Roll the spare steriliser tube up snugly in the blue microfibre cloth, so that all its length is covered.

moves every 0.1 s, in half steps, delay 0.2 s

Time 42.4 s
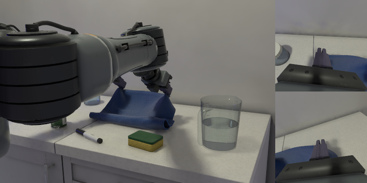C514 R528567547547561563580500440004e503513429 L483567580548561563580500440004e399511482

R441502419463500529500 L439502420463500529500
R440508414458500532500 L439510415458500532500
R437514412452500533500e462470515 L437514412453500535500
R432524412452500533500e458466515 L434524411453500535500
R433532414455502534500e461472513 L435532413455500534500
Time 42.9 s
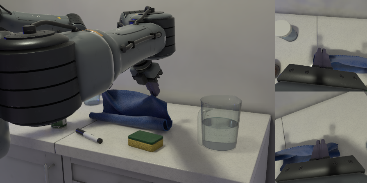C514 R515565529533582546580501440004e507506426 L470565563534582545580500440004e389496485

R442542421458502532500e463478512 L442544421458500532500
R449544430462500527500e463488512 L449546430463500529500
R461546442471500522500e477498509 L459546443471500522500
R466544455480500517500e495504503 L469544455481498516500
R475534466487500510500e508500498 L475536466487500510500e495500503
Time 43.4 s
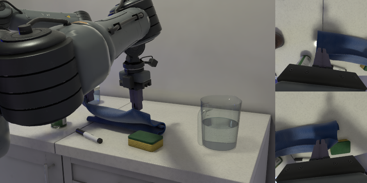C514 R497574505503600505580500440004e498499430 L452575539504600504580500440004e399497480

R482524473493500504526e515494494 L480524474492500507526
R489510486497500502500e510490494 L487510487
Re503494498 L497504495498500501500
L500500500
hold
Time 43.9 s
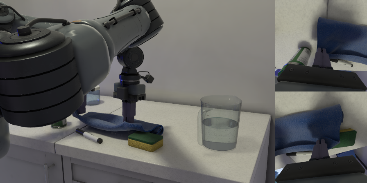C514 R491582497495600493580500440004e499498429 L446583530495600494580501440004e399498480

hold
hold
hold
hold
hold
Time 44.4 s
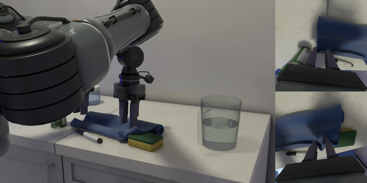C514 R491582497495600493580500440030e499498429 L446583530494600493580500440030e399498480

hold
hold
L501498502
hold
hold
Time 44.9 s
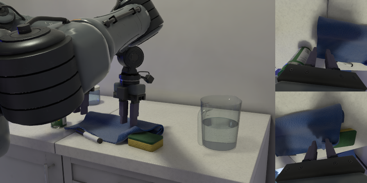C514 R491582497495600493580500440030e499498429 L446583530494600493580500440030e399498480

hold
R500478500503502498540e505474492 L500480500503500498540
R500460500505506497540e510456485 L500460500505494497540
R503464505503530498540e501462490 L502464503503468498540
R505480509501556497540e494480497 L506480506502444499540e505498497
R506488510500566496534e496494500 L510490508503434501532e506502494
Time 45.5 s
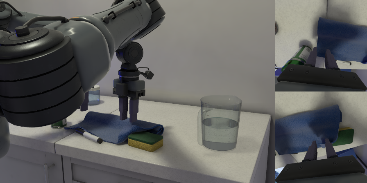C514 R491578497496600495579500439030e500493427 L446578530496600495581501441030e397495481

R508492514503568494500e497496502 L512492512506432499500e503498498
R511496519503568494500e495502503 L514496515508432498500e502506499
R512498521504568495500e490506506 L515498517508432498500e506506499
R510502522507568496500e490510506 L519502517506434494500e504506502
R511506526507566496500e489518509 L526504517507434489500
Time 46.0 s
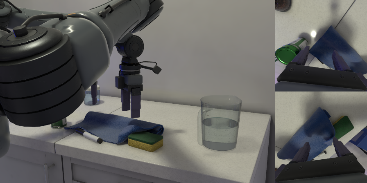C514 R493574500498600499530499405078e498491427 L449574533499600498600501498077e398495480

R512514532508566498500e481532516 L531512517507432489500
R512516537508568498500e467534519 L535516521507432489500
R516522539508568498500e453542523 L541522522507434489500
R514524540508562498500e444544524 L539524519507438489500
R508516525504536500500e461526513 L525516511505462492500
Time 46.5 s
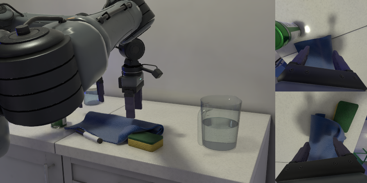C514 R496577508503600505466505406078e493497431 L456577538507600507581491559077e400500480

R501504509502512499500
hold
hold
R513512490498498501500 L523512489502500499500
R521524481496498505500 L541524476
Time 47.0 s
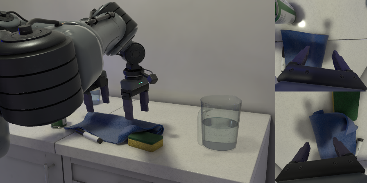C514 R498580514506600507440509421078e485503434 L462580541509599512559484579077e404505478

R521528481496500505500 L539530475502500499500
R512528488497500502500 L524530486
R502530496 L508530498502500499500
R500532500 L500532500
R502534499502500499500 L500534500503500498500
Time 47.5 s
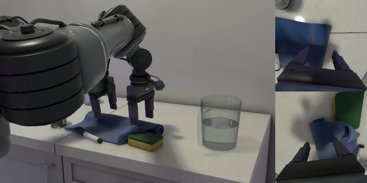C514 R502586510503600504440505420078e489505433 L469586536510599514559483579077e409509475

R500532500503500498500 L502530499504500495500
R500520500503500498500 L500518500
hold
R499504498500500500494 L500516500502500499494
hold
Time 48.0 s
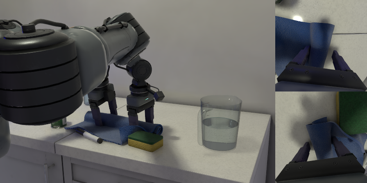C514 R502593510504600506440507420078e492509433 L469592536512598515558480579077e405511478

hold
hold
hold
R500504500502500499494 L501514502503502498494
hold
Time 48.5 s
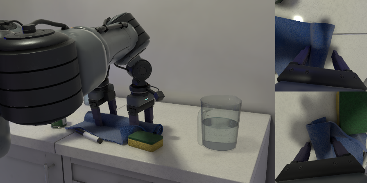C514 R502593510504600505440507420072e491509433 L469592536512598515558481579071e406511478

R502504499500500500494 L501514502503500498494
hold
R499504498501500497494 L501512502502500499494
hold
R500504500502500499494 L503512501503500498494
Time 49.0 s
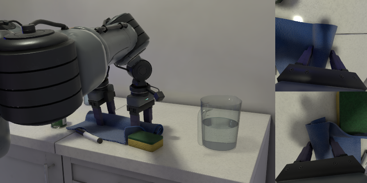C514 R502593510503600505440506420060e491509433 L469592536512598515559481579059e405511478

hold
R502504499500500500494 L500510500502502499494
hold
R500504500500500500494 L501510502502500499494
hold
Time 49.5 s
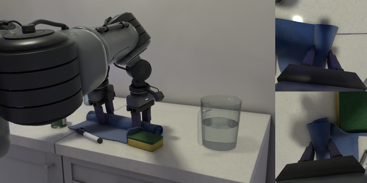C514 R502593510504600506440507420044e492509433 L469593536512598516559480578042e405511478

L500510500500500500494
hold
R499504498502500499494
hold
L500510500502500499494
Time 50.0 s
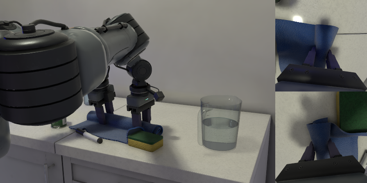C514 R502593510504600506440507420043e491509433 L469593536512598516559480579037e405511478

R499504498 L499510498
hold
hold
R505478504 L500484500498500501500
R509450511501498497500 L505456504
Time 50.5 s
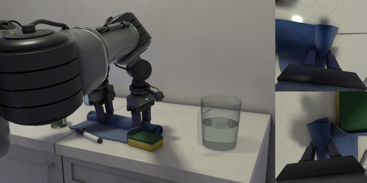C514 R502593510504600506440507420042e492509433 L469593537513598516559479578036e404511479

R517428520511500491504 L511432514505500497494
R519418528520500486500 L516418523512500493500
R525416534524500481500 L524418532514500489500
R530428538529500478500 L531428540518500487494
R536446549534500475500 L536448549527500482494
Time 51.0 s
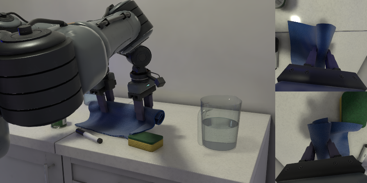C514 R505582513509599512440515421041e494500431 L471582539514597519558477578031e405505478

R538468549536500474500 L538468549531500477500
R518500531523500484500 L520500530519500484494
R500530504507500496500 L503530505504500495500
R493558488498498504500e508518502 L493556488497500502494
R486570480492498507500 L487568478492500507500
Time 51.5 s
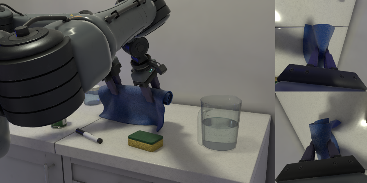C514 R513567525530587539447549430041e502494426 L479568550529587539553451570022e399501481

R476568470482498513500 L478568471486500511500
R471558463473500521500 L473558465477500516500
R471546463469500523500 L473546465476500519494
R477538465471498522500 L475538466480500517500
R480530470472498519500 L478530471484500512500
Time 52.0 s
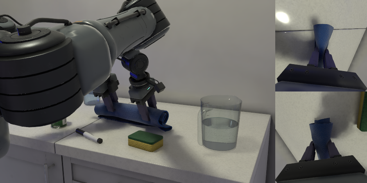C514 R509584519520594528443534425041e501501428 L475584544522593529556464575020e401508481

R482522478477500516533 L482524478487500510540
R486510488489500509500 L486520485492500507540
L493516488495500503540
L497516490497500502540e503502498
R499500498 L497512495498500501537
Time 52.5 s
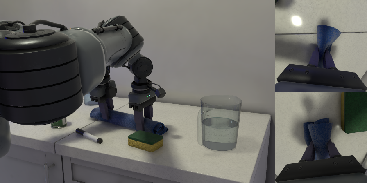C514 R504591513505600507440509421041e488510434 L471589539513598517559479578023e409512476

hold
hold
hold
hold
hold
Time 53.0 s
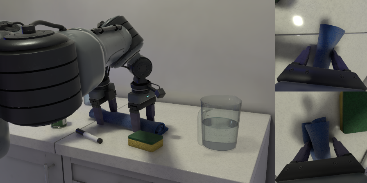C514 R504591512505600507440509420074e488510434 L470591537512598515559480578074e408512476

R500482500 L500480500
R500460500 L500460500
R501446502 L501446502
R502440496502500499500 L497438499
R503430485504500495500 L486426496502500499500
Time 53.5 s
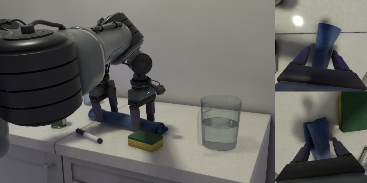C514 R504587512505600507440509420074e488508434 L470587537512598515559480578074e408509476

R505416469509500492500e589406450 L469416495e437428528
R504400451514500492500e596388427 L450404490e418410527
R504400440512500493500e575396423 L444402487e418408514
R500440456 L461440488e453442502
L485482495
